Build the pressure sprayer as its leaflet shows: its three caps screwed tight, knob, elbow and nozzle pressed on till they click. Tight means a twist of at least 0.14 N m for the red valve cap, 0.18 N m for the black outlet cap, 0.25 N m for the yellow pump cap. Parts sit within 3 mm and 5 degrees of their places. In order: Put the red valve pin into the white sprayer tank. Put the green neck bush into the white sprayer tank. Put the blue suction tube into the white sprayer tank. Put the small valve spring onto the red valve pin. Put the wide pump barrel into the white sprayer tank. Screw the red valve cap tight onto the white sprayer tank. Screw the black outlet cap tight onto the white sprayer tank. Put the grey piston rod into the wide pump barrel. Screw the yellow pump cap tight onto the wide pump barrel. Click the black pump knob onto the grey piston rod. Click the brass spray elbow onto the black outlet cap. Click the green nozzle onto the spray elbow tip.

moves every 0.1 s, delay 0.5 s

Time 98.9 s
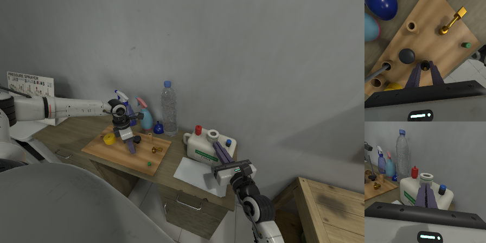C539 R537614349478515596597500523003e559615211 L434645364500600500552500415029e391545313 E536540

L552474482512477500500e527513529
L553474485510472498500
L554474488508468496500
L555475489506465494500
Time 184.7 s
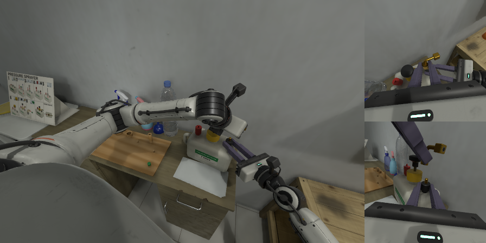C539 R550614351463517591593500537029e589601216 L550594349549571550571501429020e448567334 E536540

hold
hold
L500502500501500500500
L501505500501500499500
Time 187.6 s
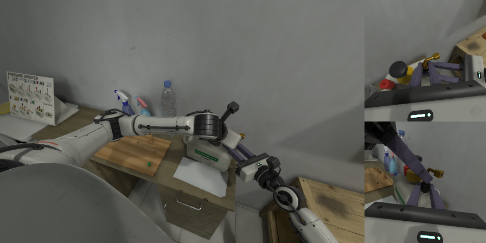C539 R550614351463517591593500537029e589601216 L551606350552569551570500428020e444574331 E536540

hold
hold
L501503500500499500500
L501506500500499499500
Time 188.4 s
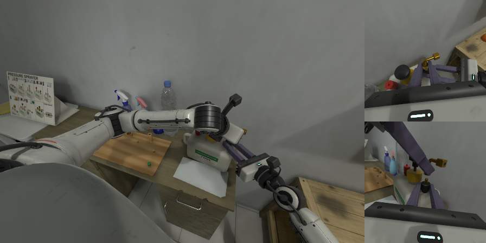C539 R550614351463517591593500537029e590601216 L552600350552569551570500429020e446571333 E536540

hold
hold
L500500500
hold
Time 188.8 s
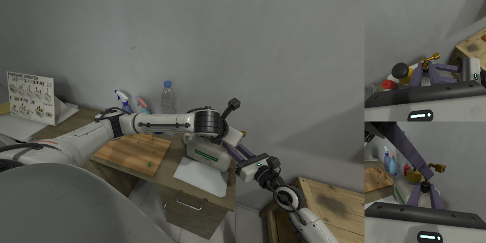C539 R550614351463517591593500537029e590601216 L552603350552568551570499429020e445573332 E536540

L500501500
L500506500
L500511500
L500513500
L500515499
L500516499
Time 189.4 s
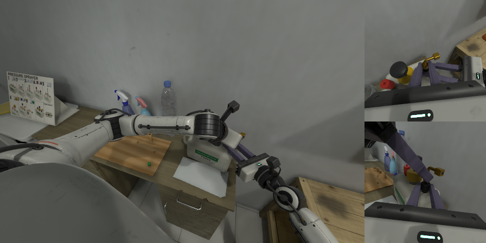C539 R550614351463517591593500537029e590601216 L552605350552568551570499429020e444574332 E536540

hold
hold
L500515499
L500514499
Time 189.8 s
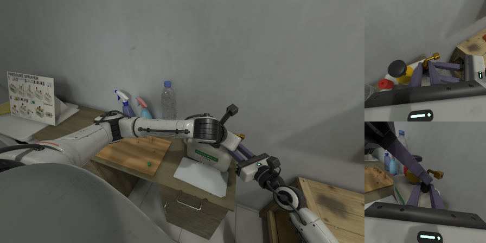C539 R551614352463517591593500537029e590601217 L552607351554566553571499429020e444575331 E536540

L500506499
L500498499
L500496499
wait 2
L501499499
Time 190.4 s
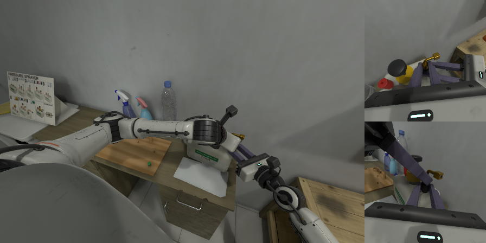C539 R550614352463517591593500537029e590601216 L552607350554566553571499429020e444575331 E536540

L501501499
L500502499
hold
hold
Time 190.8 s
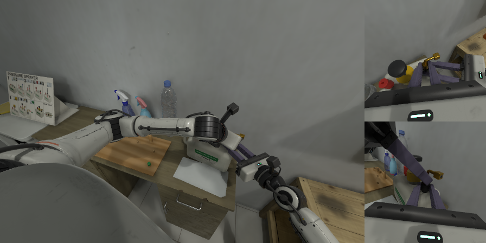C540 R550613351463517591593500537029e589601216 L552606350552568551571499429020e444574331 E536540

R499500501500500500510 L500501500500500500514
hold
hold
L500501500
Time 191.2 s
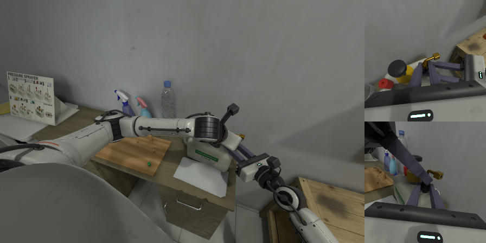C539 R550614351463517591593500537029e590601216 L552607350552568551571499429020e444574331 E536540

R501500500
hold
R502499495 L497497498
R505498487 L492491493
R508497478499500500500 L486484488
R510496471496501500500 L480479486
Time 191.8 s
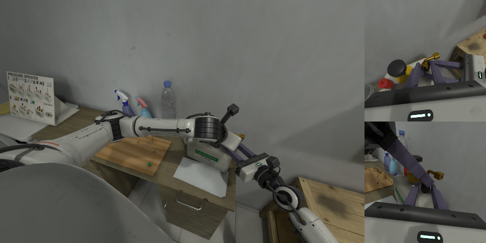C539 R550614352463517591593500537039e589601216 L552607350552568551571499429034e444574331 E536540

R507497471490503499500 L474478490
R503501477481505497500 L468482500499499501500
R502504483474507496500 L464486509499499502500
R503506483470509496500 L461488515499499502500
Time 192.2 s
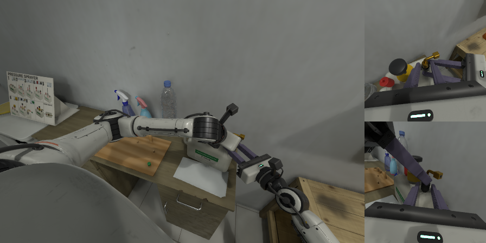C540 R552613348463517591593500537039e591602211 L549604348552568551570499429034e442573332 E536540

R503506481468510496500 L459488518499498502500
R502506480468510496500 L459489519498498502500
R501507480467510496500 L462490518
R499507480467510496500e501469553 L469492515499499501500
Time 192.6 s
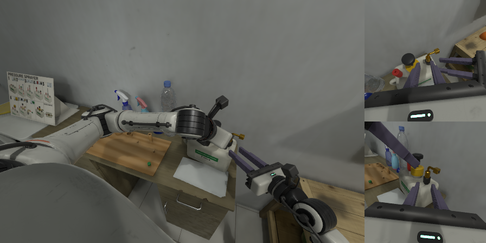C539 R554613336469537587595505531039e587606207 L537596345551569551571499430034e431567332 E536540

R498506481467509496500e507458551 L478494510
R499506481468509496500e507453547 L487497506
R500505482471508496500e502456540 L494499503
R500504486477506497500e497465530 L497500502
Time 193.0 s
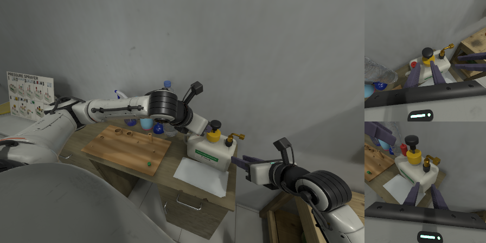C539 R556615328484575564599510513039e586599225 L519590353549571551572500431034e411557327 E536540

R500502491484505498500e495476520
R499501494490503499500e497484512 L500500500
R499500497495501500500e500490506
hold
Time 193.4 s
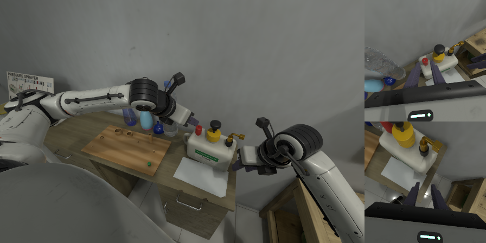C539 R555618319496597523600505494039e588581244 L510588357548572551573500432034e404553323 E536540

R500500500500500500500
hold
hold
B500500501
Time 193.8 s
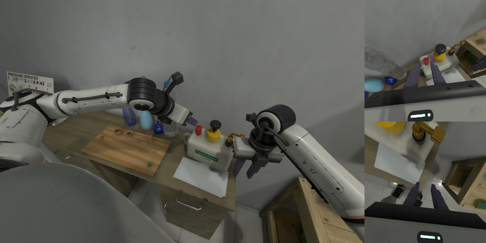C539 R555619315500600501599500487039e587573250 L510588357548572551573500432034e404553323 E536540

B500500507
B500500518
B500500529
R499500500 L499500500 B500500539
R499500500 L499500500 B500500549
L499500500 B500500557
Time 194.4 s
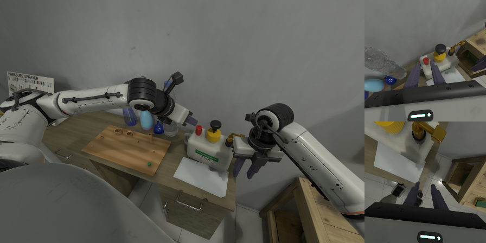C539 R555619315500600500599500487039e587573251 L510588357548572551573500432034e403553323 E536540

R499500501 B500500564
L499500500 B500500569
B500500573
B500500575
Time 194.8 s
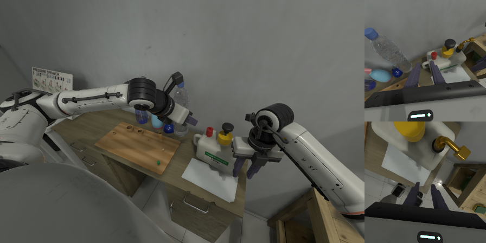C539 R555619315500600500599500487039e588573249 L510588357548572551573500432034e406553325 E536540

B500500576
B500500575
B500500573
B500500569
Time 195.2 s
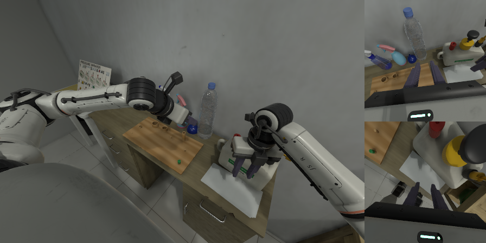C540 R555619316500600500599500487039e588573248 L509588357548572551573500432034e406552325 E536540

B500500563
B500500555
B500500547
L501500500 B500500537
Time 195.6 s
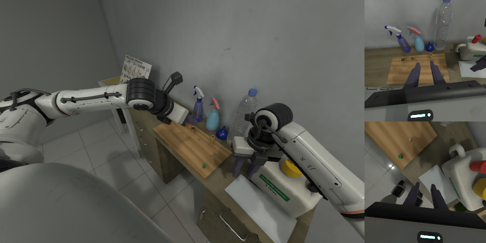C540 R555619316500600500599500487039e587573251 L509588357548572551573500432034e403552323 E536540

B500500527
R501500499 B500500516
L502500500 B500500506
hold
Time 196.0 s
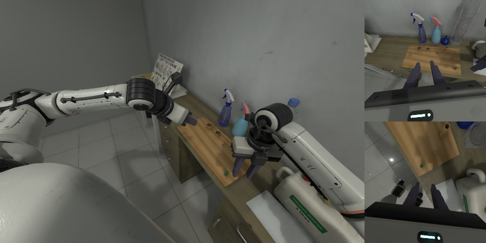C539 R555619316500600500599500487039e588573249 L509588357548571551573500432034e405552324 E536540

hold
hold
hold
E491500
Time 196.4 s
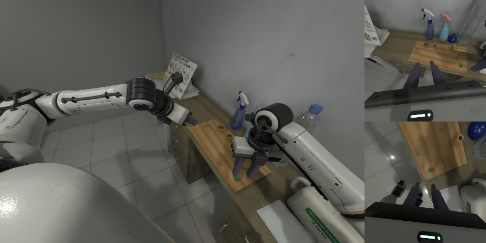C539 R555619315500600500599500487039e587573250 L510588357548572551573500432034e404553323 E536540

E467500
E435500
E402500
E378500
E366500
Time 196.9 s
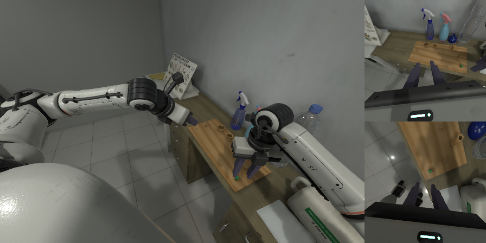C539 R555619315500600500599500487039e587573251 L510588357548572551573500432034e404553323 E535540

E369500
E385500
E414500
E450500
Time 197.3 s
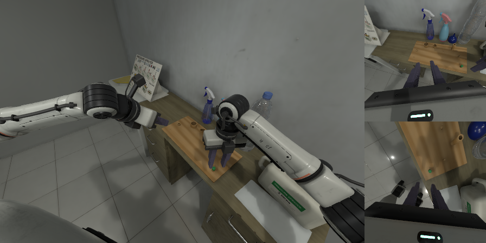C539 R521619329500600500597500524039e574573281 L463588351526572565593500463034e377553281 E514540

hold
hold
hold
hold
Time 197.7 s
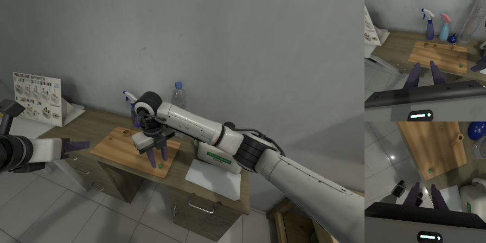C539 R469619326500600500572500570039e539573310 L408588316490572569599500514034e368553212 E484540

hold
hold
R497507506500497500493e500495502
R494516512500494500500e498491504
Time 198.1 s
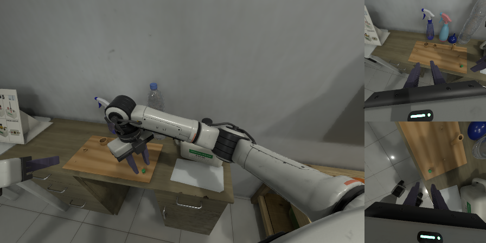C539 R461619323500600500566500575039e533573313 L402588309484572568597500522034e370553202 E479540

R490525519500493500500
R488532523500492500500
R491533517501494500500
R495531509501497501500
R498527504
R500522501
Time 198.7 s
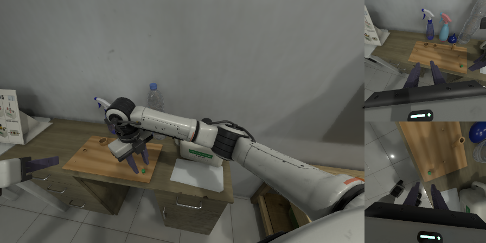C539 R459624326500600500561500579032e531570314 L402588308484572568597500522034e370553202 E479540

R500515500
R500509500
hold
hold
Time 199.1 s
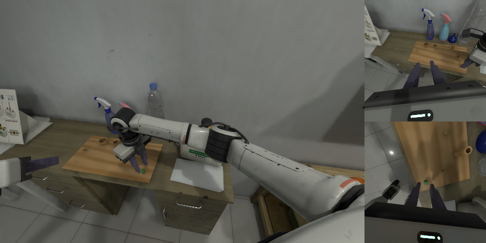C539 R456637332501600500555500583032e528572311 L402588309484572568597500522034e370553202 E479540

R500500500
hold
R500500500500499500468 L500500500500500500509
hold
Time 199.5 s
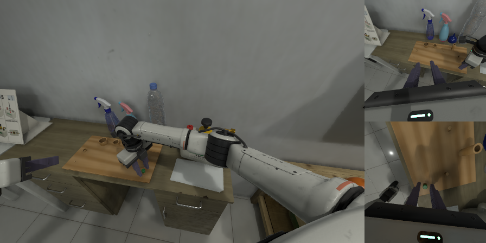C539 R456644333500600500555500583032e528574310 L402588309484572568597500522034e370553202 E479540

R500500500500500500500
hold
hold
hold
R500498500
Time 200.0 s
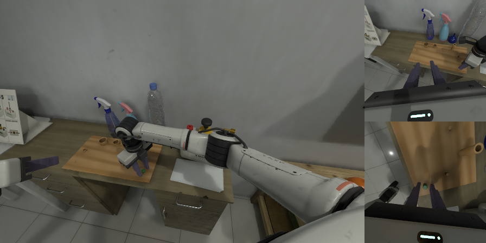C539 R456644333500600500555500584030e528574310 L402588309484572568597500522034e370553202 E479540

R500490500
R500479500
R503466500500500501500
R506456501501500502500
R509448502501500503500
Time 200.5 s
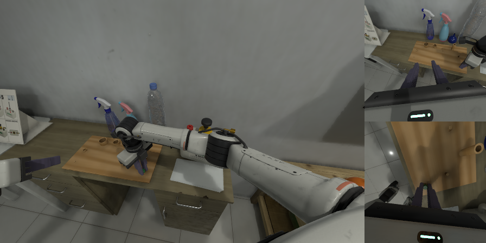C539 R456644333500600500555500584014e528574310 L402588309484572568597500522043e370553202 E479540

R511443502501499504500
R514441502502499504500e521470517
R517441502503499505500e526463518 L502500501
R523444503503499508500e540463517 L510502505502502500500
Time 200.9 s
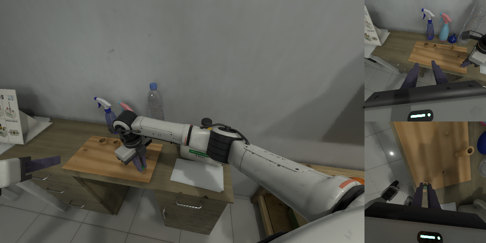C539 R457632333498600501555500584014e532570314 L402588309484572568597500522043e370553202 E479540

R531451505504498511500e551476512 L521505511504504499500
R540461506506498515500 L536508518507507499500
R548471507507497517500 L548510524510510499500
R553483508508497519500 L555511527511511498500
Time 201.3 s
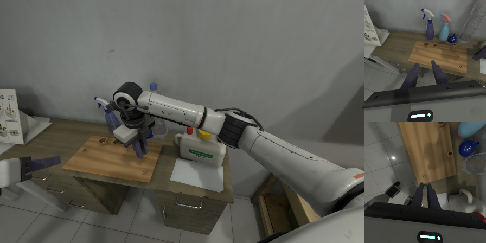C540 R462607334491599505554500584014e542558321 L402588309484572568597500522043e370553202 E479540

R554491508509497520500 L556511528511512498500
R552496507509497519500 L553511526511511498500
R549497507508497518500 L550510524510510498500
R547497506508497517500 L547509522510510499500
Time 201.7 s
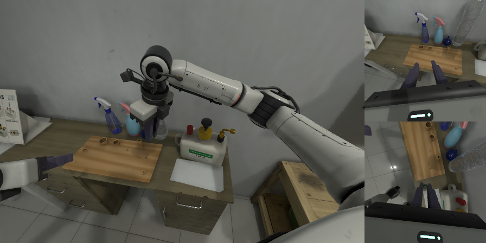C539 R478587336472595514551503586014e571553324 L414591315491566575599497514043e372561210 E479540

R545496505508497516500 L545509521510510499500
R542496504508497516500 L543509520509509498500
R537495505507498514500 L536508517507508498500
R532495507506499511500 L530506515506506499500
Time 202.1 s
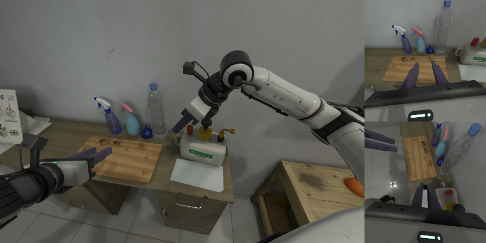C540 R501583339444580524546505589014e611557304 L438596327507553585600494496043e379574222 E479540

R529496507505499510500 L527506513506506499500
R530497506505499510500 L528506513506506499500
R533499504506499511500 L531507514506506499500
R535500503507498513500 L535507516507507499500
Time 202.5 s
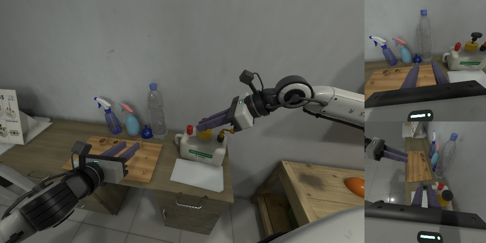C539 R520582341426561529540506591014e632535276 L458600337520540589598493481043e388584230 E479540

R537501504507498514500 L537507517508508499500
R542509504508497515500 L543508520509509499500e531519512
R548518504509497517500 L550510522510510498500
R546528505508497517500 L546509520509509498500
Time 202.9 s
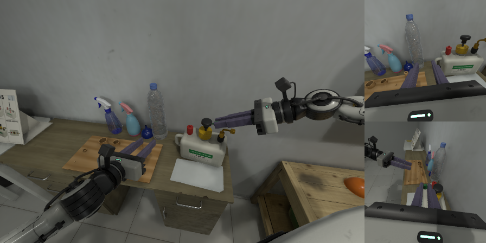C539 R534580344417546532539505592014e635530263 L471603343529532590596494471043e395590234 E479540

R538536504507498514500 L535507515507507499500
R520533504505499509500 L521504510504505499500
R501525506503499505500 L511503505502503499500
R491515505 L504501502
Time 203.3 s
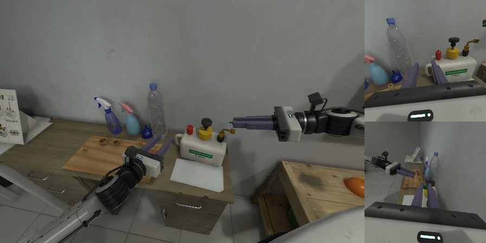C539 R549582345409526533535503594014e636534259 L486606350539522589592497461043e405596239 E479540

R491506503500500500500 L501500501
R494501501
hold
hold
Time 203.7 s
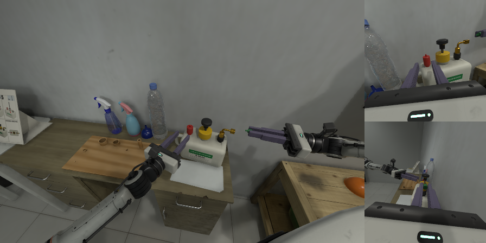C540 R566596348405501532532500595014e632543275 L503609357550511586586500450043e419601244 E479540

hold
L503501506
L507502512
L510502516
